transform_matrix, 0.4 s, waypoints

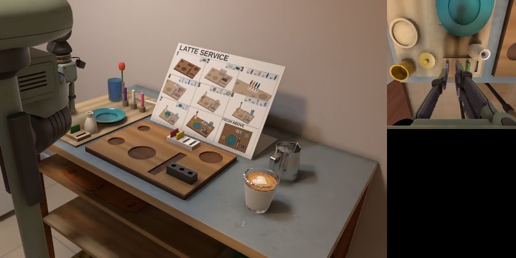R 472 255 93, 0 -1 -100, 0 -100 1, 16. Base. Camera -167 -689 546, 74 51 -43, 59 -81 6
matrix: 1.000 0.004 0.000 0.472 0.004 -1.000 -0.006 0.255 0.000 0.006 -1.000 0.093; gripper: 0.016
base: 0.000 0.000 0.000

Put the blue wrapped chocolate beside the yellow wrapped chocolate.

matrix: 1.000 -0.004 0.001 0.468 -0.004 -1.000 0.001 0.266 0.001 -0.001 -1.000 0.081
